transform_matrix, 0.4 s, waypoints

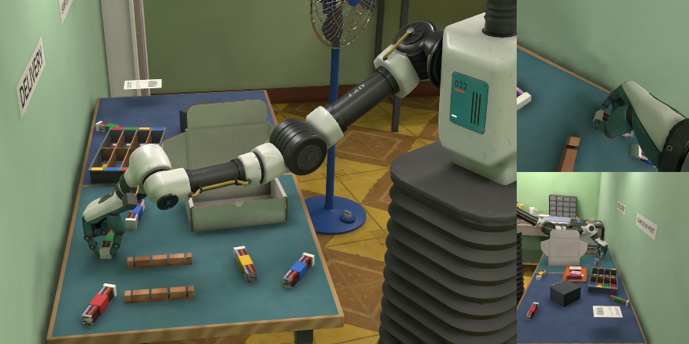R 692 -421 24, 3 -2 -100, 75 -66 4, 10, tips 15 27 124, 16 60 126, 6 45 63, -10 42 57, -22 41 52. Base. Camera 1212 843 881, -53 -72 -46, -80 59 -1
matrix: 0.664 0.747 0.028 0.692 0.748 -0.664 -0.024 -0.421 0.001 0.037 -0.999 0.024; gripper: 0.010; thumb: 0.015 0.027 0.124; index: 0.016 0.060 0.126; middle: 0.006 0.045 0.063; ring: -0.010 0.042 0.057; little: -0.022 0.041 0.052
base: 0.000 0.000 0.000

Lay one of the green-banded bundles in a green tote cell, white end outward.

matrix: 0.663 0.748 0.029 0.687 0.749 -0.662 -0.025 -0.428 0.000 0.038 -0.999 0.053; gripper: 0.000; thumb: 0.017 0.050 0.117; index: 0.019 0.038 0.117; middle: 0.006 0.045 0.062; ring: -0.011 0.042 0.056; little: -0.022 0.042 0.051
